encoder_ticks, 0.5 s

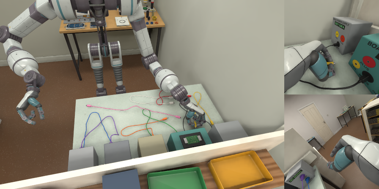R joints -5 60 -7 123 -14 -38 147, 608 -394 161, 74 51 -44, 57 -82 1, 12, tips 22 35 153, 23 80 155, 8 55 93. L joints 24 16 9 92 -15 -64 87, 737 516 9, 56 -9 -82, -16 -99 0, 0, tips 24 -44 133, 28 -70 136, 9 -56 78. Torso joints 536. Base. Camera 1180 28 943, -63 17 -76, 21 98 4
1987,2727,1971,3447,1889,1611,3716,12,22,35,153,23,80,155,8,55,93,2325,2230,2154,3094,1881,1317,3042,0,24,-44,133,28,-70,136,9,-56,78,536,0,0,2048

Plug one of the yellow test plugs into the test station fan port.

1987,2726,1971,3446,1889,1611,3716,12,22,35,154,23,81,155,8,55,93,2323,2227,2156,3085,1879,1329,3047,1,24,-43,133,28,-71,136,9,-56,77,536,0,0,2048
